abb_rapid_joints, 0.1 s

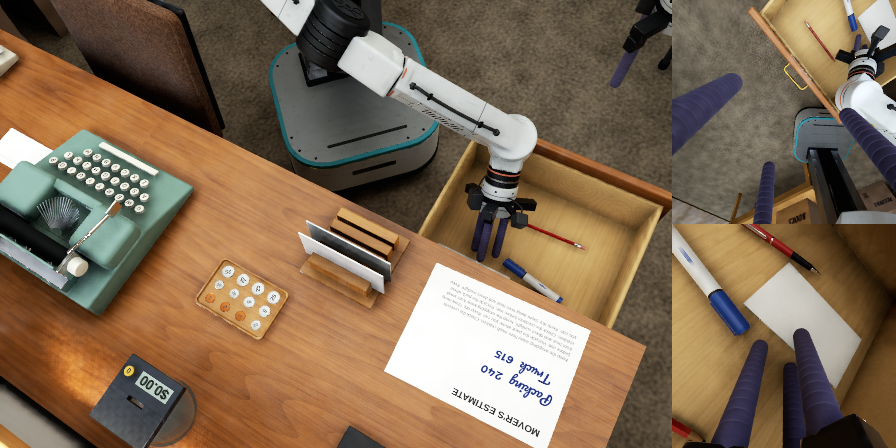R joints 87 -21 48 45 51 79 10, 748 116 24, 57 -33 -76, 54 -54 64, 34. L joints 154 12 -6 83 15 -82 32, 637 381 392, 0 0 -100, 28 -96 0, 116. Torso joints 561. Camera 1134 -178 1184, -42 1 -91, 24 97 -10
T_ROB_R: MoveAbsJ [86.8,-20.8,47.6,45.4,51.5,79.2,9.9], vmax, fine, tool0;
T_ROB_R: g_MoveTo 34.1;
T_ROB_L: MoveAbsJ [153.8,12.4,-5.9,83.0,14.5,-82.0,31.8], vmax, fine, tool0;
T_ROB_L: g_MoveTo 116.0;
Set_torso [560.9];

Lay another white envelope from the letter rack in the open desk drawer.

T_ROB_R: MoveAbsJ [86.6,-21.0,48.2,45.6,50.6,80.0,9.9], vmax, fine, tool0;
T_ROB_L: MoveAbsJ [153.8,12.3,-5.9,82.9,14.6,-82.2,31.9], vmax, fine, tool0;
Set_torso [559.4];
